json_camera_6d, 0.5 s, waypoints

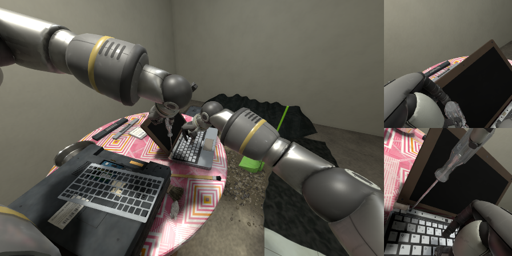R -13 56 556, 0 79 61, -70 -43 56, 7, tips 13 25 105, 13 53 106, 6 37 62, -8 34 55, -18 33 50. L -90 -22 465, 13 56 82, 86 35 -38, 7, tips 14 -25 104, 15 -52 105, 5 -38 52, -9 -36 47, -18 -35 43. Camera 461, 0 -79 -61
{"right": {"position": [-0.013, 0.056, 0.556], "rotation": [-0.710, 0.435, -0.555, -0.705, -0.434, 0.562], "gripper": 0.007, "thumb": [0.013, 0.025, 0.105], "index": [0.013, 0.053, 0.106], "middle": [0.006, 0.037, 0.062], "ring": [-0.008, 0.034, 0.055], "little": [-0.018, 0.033, 0.050]}, "left": {"position": [-0.090, -0.022, 0.465], "rotation": [0.494, -0.753, 0.435, 0.859, 0.346, -0.377], "gripper": 0.007, "thumb": [0.014, -0.025, 0.104], "index": [0.015, -0.052, 0.105], "middle": [0.005, -0.038, 0.052], "ring": [-0.009, -0.036, 0.047], "little": [-0.018, -0.035, 0.043]}}

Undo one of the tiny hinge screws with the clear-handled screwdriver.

{"right": {"position": [-0.013, 0.056, 0.557], "rotation": [-0.709, 0.434, -0.555, -0.705, -0.433, 0.562], "gripper": 0.007, "thumb": [0.013, 0.026, 0.104], "index": [0.013, 0.053, 0.106], "middle": [0.006, 0.037, 0.062], "ring": [-0.008, 0.034, 0.055], "little": [-0.018, 0.033, 0.050]}, "left": {"position": [-0.089, -0.017, 0.468], "rotation": [0.257, -0.809, 0.529, 0.966, 0.193, -0.173], "gripper": 0.000, "thumb": [0.021, -0.042, 0.098], "index": [0.016, -0.034, 0.099], "middle": [0.005, -0.038, 0.052], "ring": [-0.009, -0.035, 0.047], "little": [-0.018, -0.034, 0.044]}}
